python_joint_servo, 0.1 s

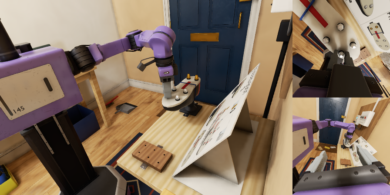R joints 133 79 63 129 11 -55 99, 364 -90 1174, -6 99 -15, 90 12 41, 94. L joints 119 83 70 112 56 119 -144, 438 397 966, 0 1 -100, 74 -68 0, 24. Torso joints 690. Camera 827 -36 1293, -67 55 -50, 69 71 -14
right.servo_j([2.323, 1.384, 1.106, 2.252, 0.188, -0.959, 1.732])
right.gripper.move(0.094)
left.servo_j([2.073, 1.440, 1.223, 1.946, 0.972, 2.084, -2.519])
left.gripper.move(0.024)
torso.move(0.690)

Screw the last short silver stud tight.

left.servo_j([2.061, 1.438, 1.235, 1.943, 0.969, 2.089, -1.955])
